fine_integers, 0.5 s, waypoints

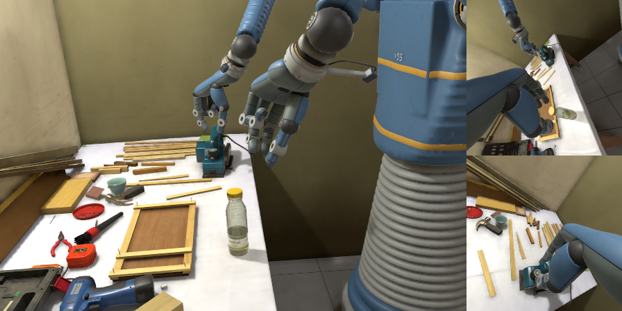R 777 -123 194, 1 3 -100, 74 -67 -1, 25, tips 26 39 198, 28 110 199, 11 70 120, -19 64 106. L 686 474 296, 38 7 -92, -19 98 -1, 51, tips 27 -36 198, 41 -113 200, 11 -113 200, -18 -65 107. Camera 848 1406 632, -9 -94 -34, -99 11 -7
77679,-12272,19439,-28530,-12588,-296,2549,2622,3885,19770,2750,11023,19950,1083,7025,11988,-1859,6443,10644,68608,47351,29567,-2664,27384,450,5062,2691,-3647,19806,4147,-11315,19983,1090,-11283,19984,-1830,-6468,10662

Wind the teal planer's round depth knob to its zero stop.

77903,-14635,18541,-28811,-12563,35,2577,2630,3845,19774,2700,11127,19957,1074,7017,11992,-1862,6441,10657,68300,47551,29763,-2394,27352,535,5060,2675,-3665,19806,4143,-11313,19986,1094,-11306,19992,-1829,-6468,10675
